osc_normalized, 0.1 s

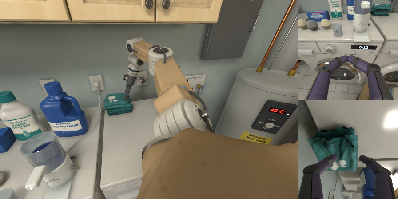R 360 -678 127, 32 9 -94, -38 92 -4, 52, tips 0 -34 146, 0 35 147. L 338 31 61, 54 -73 -41, -81 -59 0, 0, tips 0 7 145, 0 -7 146. Base. Head -75 32. Camera 47 -89 500, 23 -82 -52, -96 -27 0

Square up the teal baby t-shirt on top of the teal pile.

[0.000, 0.012, -0.003, -0.012, 0.022, 0.014, 0.32, 0.000, 0.010, 0.000, 0.000, -0.009, 0.000, 0.000, 0.000, 0.000, 0.000, 0.000, 0.000, 1.00, 0.000, 0.000, 0.000, 0.000, 0.000, 0.000, 0.000, 0.000, 0.000, 0.000, 0.000]
